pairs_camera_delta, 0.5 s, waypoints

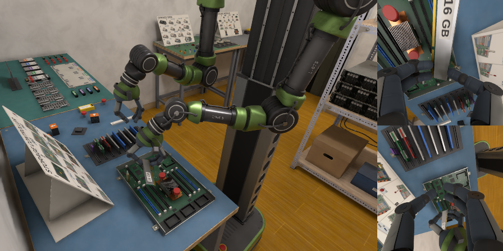R -221 -27 878, -3 81 59, 91 -23 36, 13, tips 0 -16 145, 12 15 147, -12 15 147. L -154 139 823, -21 86 46, -94 -4 -35, 24, tips 0 21 129, 12 -20 130, -12 -21 130. Base. Camera 702, 7 -82 -57

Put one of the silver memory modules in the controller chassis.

R: position x=+13 y=+18 z=-32 rotation rx=-3.6 ry=+7.4 rz=-7.2 grip=-1 thumb thumb_x=+0 thumb_y=+1 thumb_z=+0 index index_x=+0 index_y=+0 index_z=+0 middle middle_x=+0 middle_y=+0 middle_z=+0 | L: position x=+27 y=-15 z=-16 rotation rx=-15.3 ry=+0.6 rz=+16.5 grip=-15 thumb thumb_x=+0 thumb_y=-4 thumb_z=-2 index index_x=+0 index_y=+3 index_z=-2 middle middle_x=+0 middle_y=+4 middle_z=-1 | base forward=+0 left=+0 turn_left=+0.0
